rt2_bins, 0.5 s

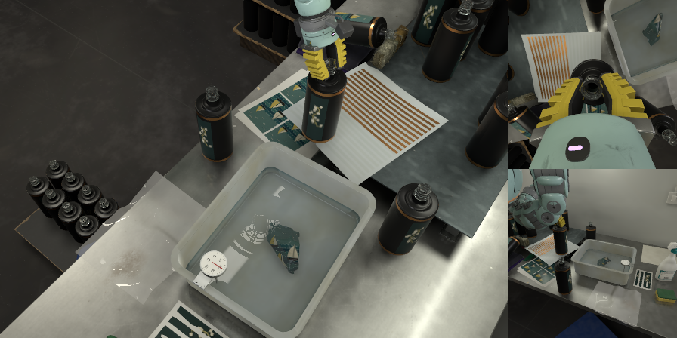R 308 366 310, 33 26 -91, 57 -82 -2, 22. Camera 1008 114 1023, -55 8 -83, 13 99 0

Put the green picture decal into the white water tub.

0 104 60 115 128 129 146 245
